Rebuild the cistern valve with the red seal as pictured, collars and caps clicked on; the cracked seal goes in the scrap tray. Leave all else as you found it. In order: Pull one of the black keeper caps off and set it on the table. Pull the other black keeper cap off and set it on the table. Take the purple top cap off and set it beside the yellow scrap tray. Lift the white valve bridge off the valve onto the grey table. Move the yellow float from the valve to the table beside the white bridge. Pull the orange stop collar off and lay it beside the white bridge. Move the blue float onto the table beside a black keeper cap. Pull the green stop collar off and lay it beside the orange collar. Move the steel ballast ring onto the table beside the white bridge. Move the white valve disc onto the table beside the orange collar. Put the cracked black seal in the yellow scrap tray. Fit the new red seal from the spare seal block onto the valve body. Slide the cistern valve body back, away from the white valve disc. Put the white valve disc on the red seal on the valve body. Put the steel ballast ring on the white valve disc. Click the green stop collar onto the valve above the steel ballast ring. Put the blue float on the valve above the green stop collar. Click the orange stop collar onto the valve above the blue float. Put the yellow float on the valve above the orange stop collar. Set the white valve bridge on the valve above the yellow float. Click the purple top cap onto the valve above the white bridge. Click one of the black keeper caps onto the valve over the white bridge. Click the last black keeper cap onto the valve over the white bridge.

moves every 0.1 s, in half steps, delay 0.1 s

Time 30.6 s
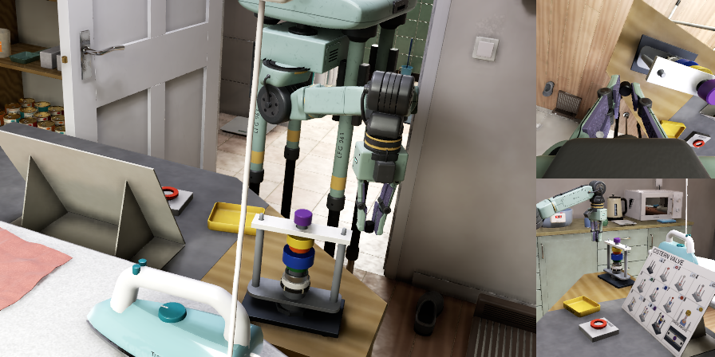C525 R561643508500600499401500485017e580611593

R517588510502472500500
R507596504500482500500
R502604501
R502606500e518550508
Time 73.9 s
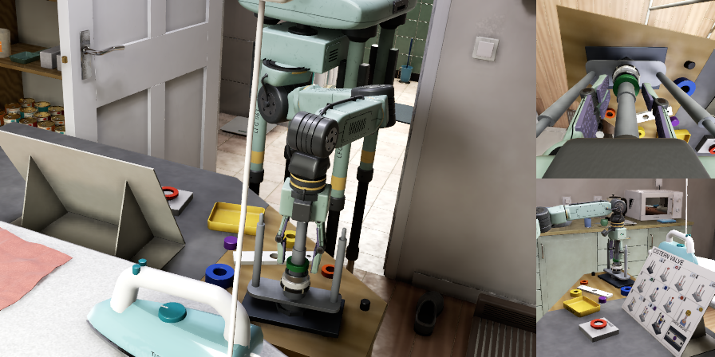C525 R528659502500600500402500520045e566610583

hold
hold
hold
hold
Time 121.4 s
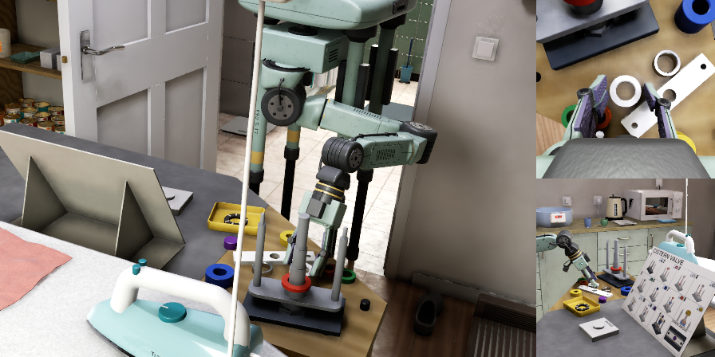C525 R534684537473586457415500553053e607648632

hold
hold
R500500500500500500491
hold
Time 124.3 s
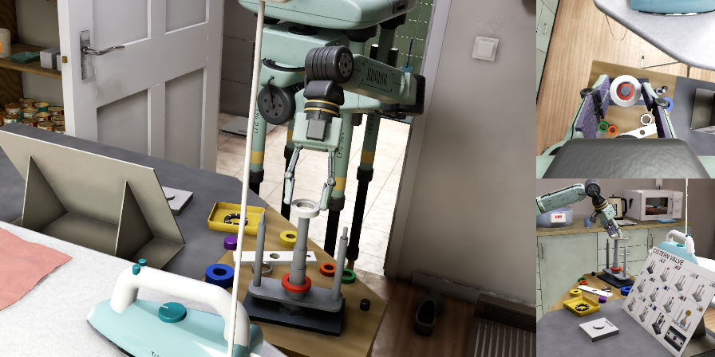C525 R528629504490586450402500519051e586607601

R502512501
R502526501
R502542501
R500556500
R500570500e514530505
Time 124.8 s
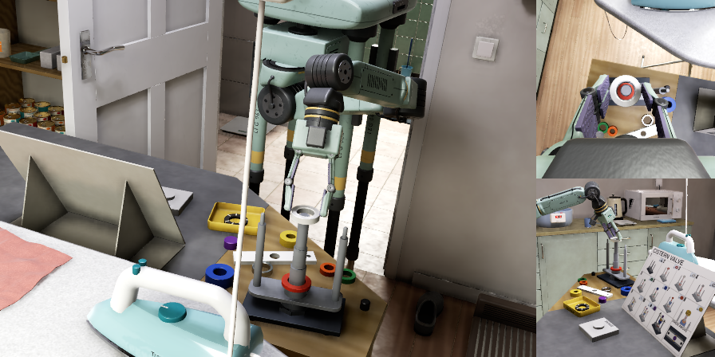C525 R529635504490586450402500519051e588612602

R500578500e514528507
R500582502
R500580500
R500580500
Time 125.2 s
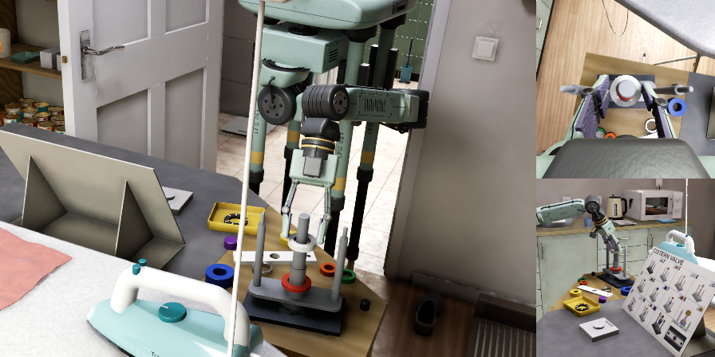C525 R528651504490586450402500519051e591619603

R500574500e509536502
R500558500e507522504
R502542501e505516503
R502520501
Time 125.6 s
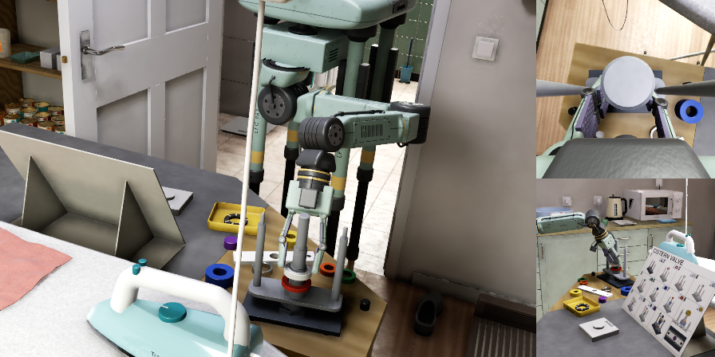C525 R528665504490586450402500519051e593625603

hold
hold
hold
hold
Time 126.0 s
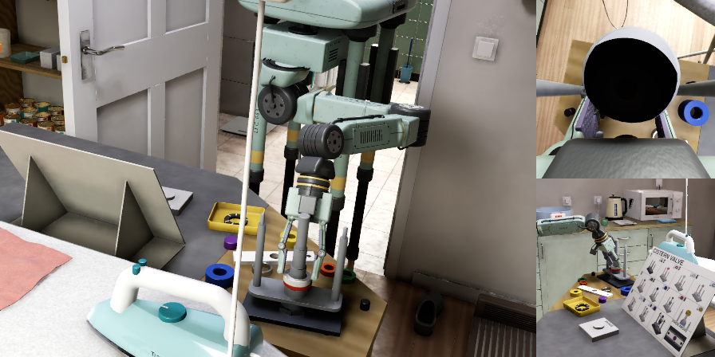C525 R528666504490586450402499519051e593626603

hold
R500502502500500498512
hold
hold
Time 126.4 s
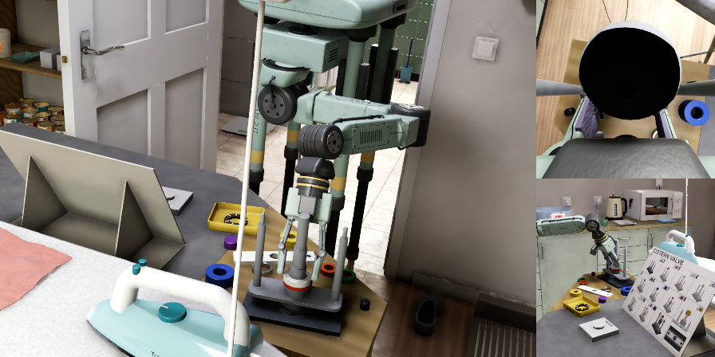C525 R528667504490586450402500519058e593626603

hold
R500496502
R502488518
R503478540502500500500
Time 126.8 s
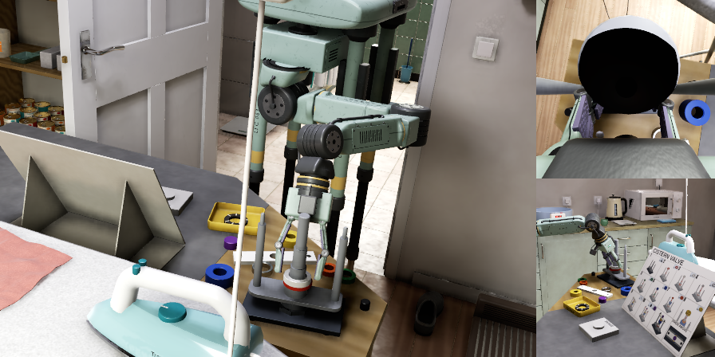C525 R529666506490586450402500519064e593625604

R494478563
R482488578504500499500e520486534
R465510584e515488527
R453526581504502499495e510500516
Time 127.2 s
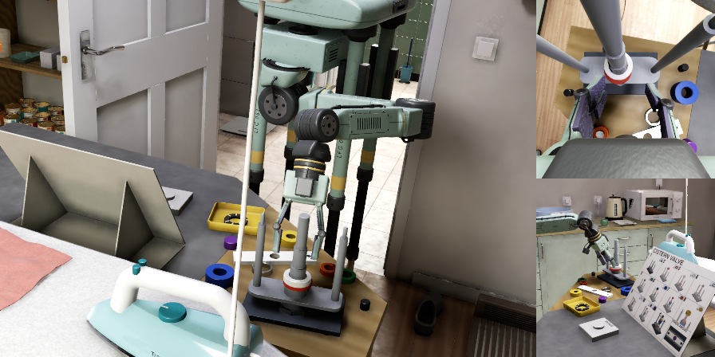C525 R525664520491587451402500519064e597623611

R446542575e503508503
R445550562504502501500e499510494
R454552548504502501500
R467546533
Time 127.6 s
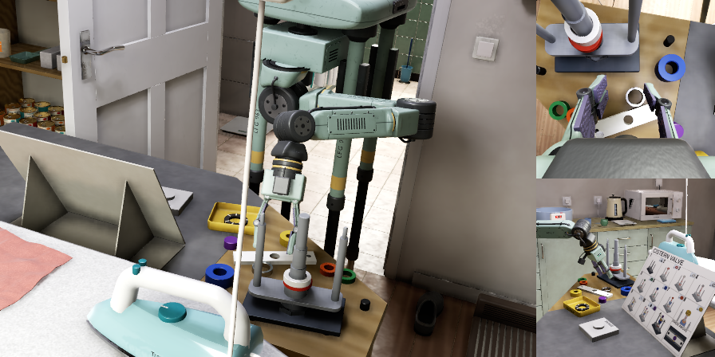C525 R515673534490588453402500520059e597625610

R481534517
R493518506502500500500
hold
hold
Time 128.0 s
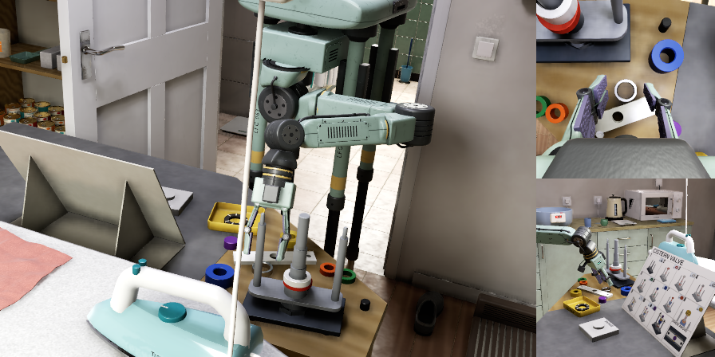C525 R512678536490588454402500521059e597627609

hold
R500520500
R500540500
R500538502
R500520502
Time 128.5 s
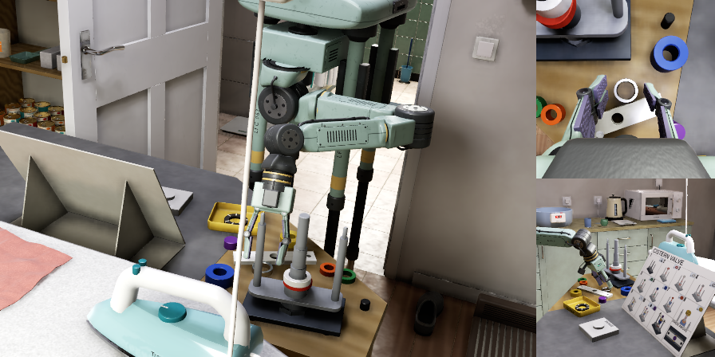C525 R512683536490588454402500521059e597630609

hold
hold
R500500500500500500478
hold
